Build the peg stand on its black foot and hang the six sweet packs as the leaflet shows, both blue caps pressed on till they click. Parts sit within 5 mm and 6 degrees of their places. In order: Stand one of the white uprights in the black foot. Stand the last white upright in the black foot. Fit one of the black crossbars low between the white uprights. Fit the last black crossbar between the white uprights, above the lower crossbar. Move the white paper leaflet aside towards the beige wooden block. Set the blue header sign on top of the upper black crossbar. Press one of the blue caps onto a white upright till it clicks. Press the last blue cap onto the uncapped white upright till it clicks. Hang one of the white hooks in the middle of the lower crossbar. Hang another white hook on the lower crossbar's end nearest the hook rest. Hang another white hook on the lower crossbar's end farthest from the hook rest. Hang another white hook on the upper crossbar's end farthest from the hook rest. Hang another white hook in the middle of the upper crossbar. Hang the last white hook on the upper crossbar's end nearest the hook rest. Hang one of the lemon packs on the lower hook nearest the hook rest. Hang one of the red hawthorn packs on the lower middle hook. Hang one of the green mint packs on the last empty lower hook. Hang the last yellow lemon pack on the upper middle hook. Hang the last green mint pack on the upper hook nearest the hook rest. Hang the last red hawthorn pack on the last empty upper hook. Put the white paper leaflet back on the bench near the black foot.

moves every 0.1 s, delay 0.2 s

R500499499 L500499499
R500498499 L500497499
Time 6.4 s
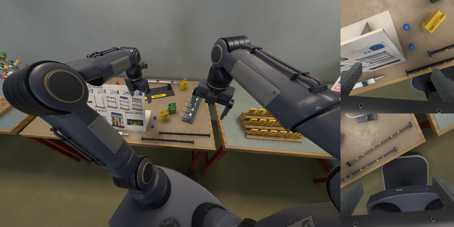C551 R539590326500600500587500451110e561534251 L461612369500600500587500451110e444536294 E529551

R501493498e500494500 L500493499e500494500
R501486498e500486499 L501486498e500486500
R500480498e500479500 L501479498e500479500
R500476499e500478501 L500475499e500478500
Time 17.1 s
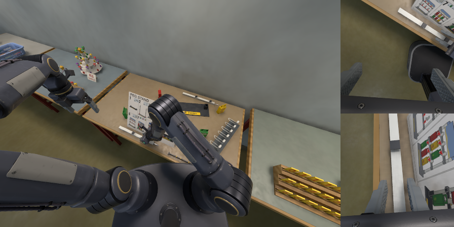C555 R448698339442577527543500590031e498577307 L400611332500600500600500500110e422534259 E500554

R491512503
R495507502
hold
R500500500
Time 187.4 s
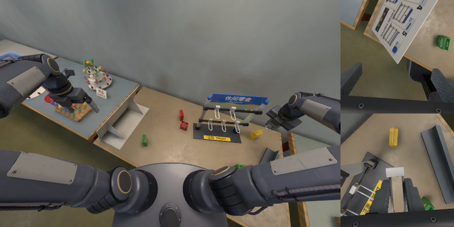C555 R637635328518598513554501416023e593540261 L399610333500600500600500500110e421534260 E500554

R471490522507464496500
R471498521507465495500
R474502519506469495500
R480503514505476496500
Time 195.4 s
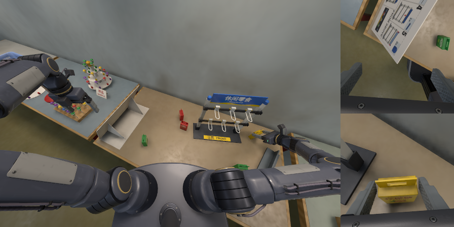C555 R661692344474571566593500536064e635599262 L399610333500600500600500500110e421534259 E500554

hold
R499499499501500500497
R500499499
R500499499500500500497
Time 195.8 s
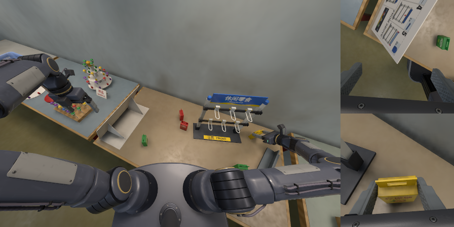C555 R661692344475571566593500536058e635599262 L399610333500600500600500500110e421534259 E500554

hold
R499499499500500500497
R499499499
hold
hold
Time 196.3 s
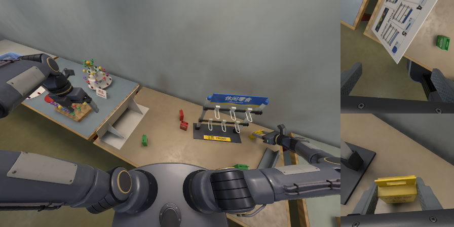C555 R661692344475571566593500536055e635599262 L399610333500600500600500500110e421534259 E500554

hold
R499495499
R499490499
R499483499
R497479498500501500500
R486479492500503500500
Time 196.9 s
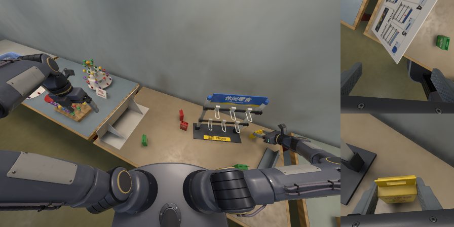C555 R661690344475571566593500536055e635598262 L399610333500600500600500500110e421534259 E500554

R471484485500505500500
R457489479500508500500
R450491475500510500500
R446491474499511500500
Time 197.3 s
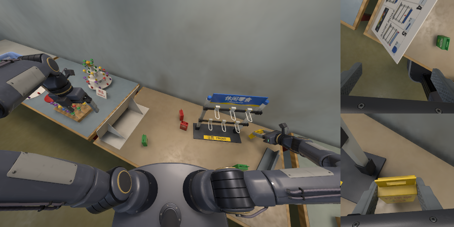C555 R655683341477571567595500532055e632588257 L399610333500600500600500500110e421534259 E500554

R446490476499512500500
R446489479500513500500
R446489481501514500500
R451490491501517500500
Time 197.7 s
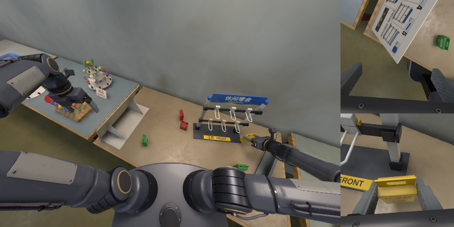C555 R632679330491572569599500514055e628577243 L399610333500600500600500500110e421534260 E500554

R461492501501517500500
R476495503501512500500
R491498501
hold
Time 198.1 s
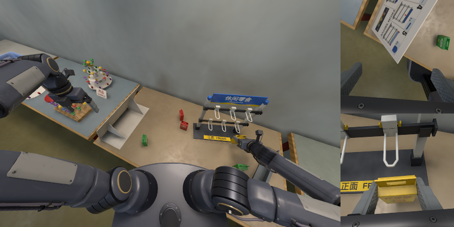C555 R615676328505571570600499494055e627587226 L399610333500600500600500500110e421534260 E500554

hold
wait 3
R501500500
hold
hold
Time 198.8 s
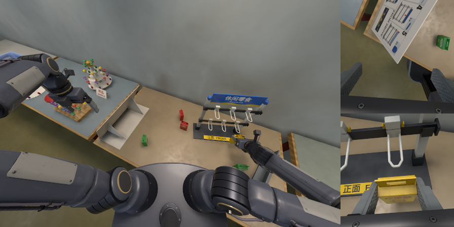C555 R613675328508571570599499489055e628590225 L399610333500600500600500500110e421534260 E500554

hold
R500501502
R500503506
R501504511500500501500
R501504514e507509512
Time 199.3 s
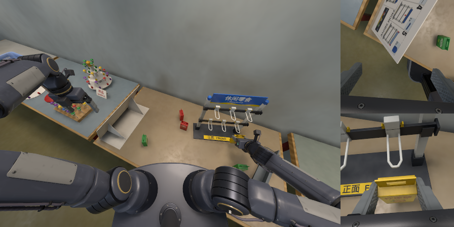C555 R613676328508571570599499489055e628591225 L399610333500600500600500500110e421534260 E500554

R501503515e507509512
R500501514e506506513
R501501514501500500500
R501501514
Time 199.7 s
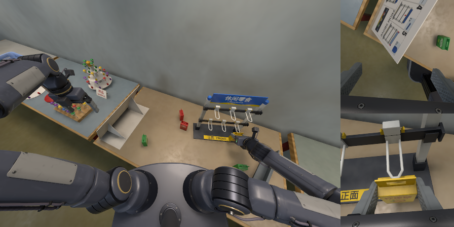C555 R614678334507571570599500489055e630594230 L399610333500600500600500500110e421534260 E500554

R501501515
R501500515
R501501511
R501502506
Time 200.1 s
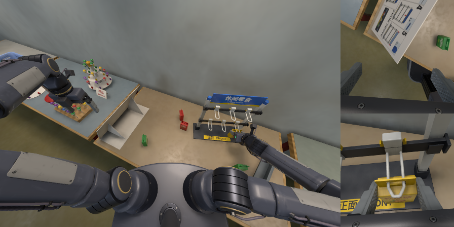C555 R615678340507570571599500489055e633596236 L399610333500600500600500500110e421534260 E500554

hold
hold
hold
hold
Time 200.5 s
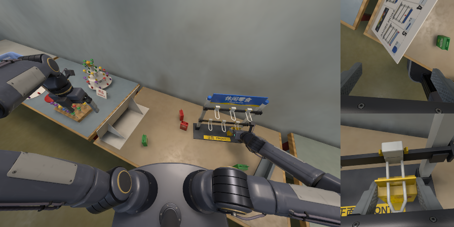C555 R615679344507570571599500489055e634597239 L399610333500600500600500500110e421534260 E500554

R499499500500500500517
hold
hold
hold
R500499499
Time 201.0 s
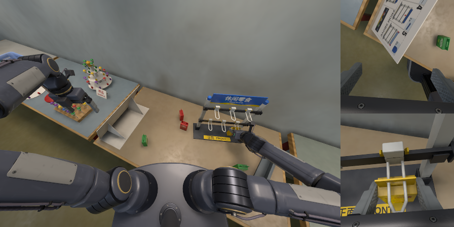C555 R615679344507570571599500489055e634597240 L399610333500600500600500500110e421534260 E500554

hold
hold
hold
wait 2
R500499498
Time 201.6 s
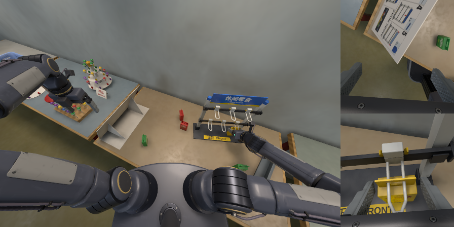C555 R615679344507570571599500489072e634597239 L399610333500600500600500500110e421534260 E500554

R499496495
R499491491
R498482483
R496476476499499500500
R490473472495499500500e478447491
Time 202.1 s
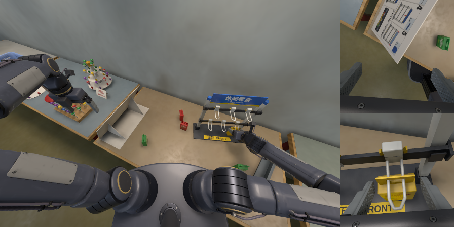C555 R615678342507570571599500489072e633595238 L399610333500600500600500500110e421534260 E500554

R482474473491499500500e471434506
R477482480488499500500e470436522
R475491485486498501500e470444534
R475496488484498501500e467449542
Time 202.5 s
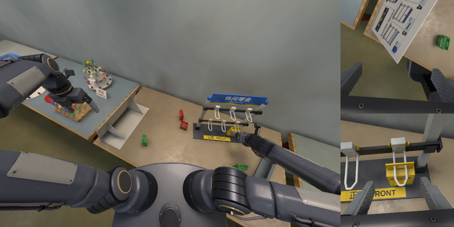C555 R611668332507575566600500490072e624574235 L399610333500600500600500500110e421534260 E500554

R476496489485498500500
R476495489485498500500
R473497487483498501500e475477526
R468501485481498501500e497497515
